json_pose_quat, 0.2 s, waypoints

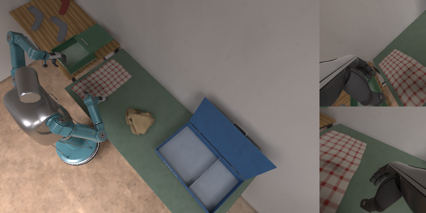R 414 -126 140, -9 30 -95, 96 -24 -17, 50, tips 15 15 124, 21 79 126, 4 80 125. L 348 179 432, 0 0 -100, -100 0 0, 50, tips 15 -14 124, 21 -79 125, 4 -80 125. Base. Camera 177 -1002 1827, 31 26 -91, 72 -70 4
{"right": {"position": [0.414, -0.126, 0.140], "rotation": [0.150, -0.786, -0.598, -0.054], "gripper": 0.050, "thumb": [0.015, 0.015, 0.124], "index": [0.021, 0.079, 0.126], "middle": [0.004, 0.080, 0.125]}, "left": {"position": [0.348, 0.179, 0.432], "rotation": [0.002, -0.706, 0.708, 0.002], "gripper": 0.050, "thumb": [0.015, -0.014, 0.124], "index": [0.021, -0.079, 0.125], "middle": [0.004, -0.080, 0.125]}, "base": [0.000, 0.000, 0.000]}

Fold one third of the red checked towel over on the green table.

{"right": {"position": [0.399, -0.094, 0.124], "rotation": [0.116, -0.764, -0.634, -0.031], "thumb": [0.015, 0.014, 0.124], "index": [0.021, 0.080, 0.126]}, "left": {"index": [0.021, -0.080, 0.125]}}
